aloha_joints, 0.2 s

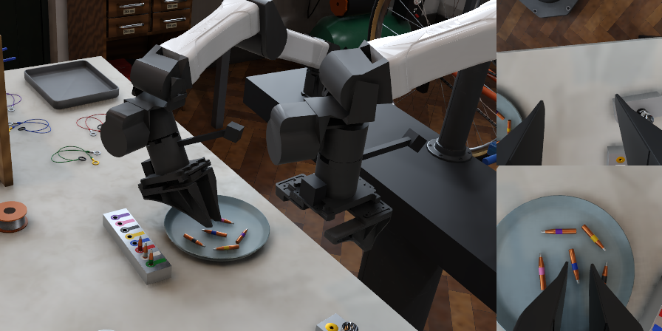R joints 22 67 38 73 59 83, 494 6 36, -17 48 -86, 88 46 9, 23. L joints 14 27 81 75 88 18, 382 197 113, -6 -2 -100, -7 100 -1, 75. Camera 973 768 686, -49 -70 -52, -85 52 11
[0.251, 0.476, 1.415, 1.304, 1.538, 0.319, 1.00, 0.379, 1.176, 0.663, 1.275, 1.038, 1.451, 0.31]

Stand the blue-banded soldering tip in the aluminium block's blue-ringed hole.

[0.251, 0.476, 1.415, 1.304, 1.538, 0.319, 1.00, 0.379, 1.170, 0.703, 1.243, 1.041, 1.464, 0.31]
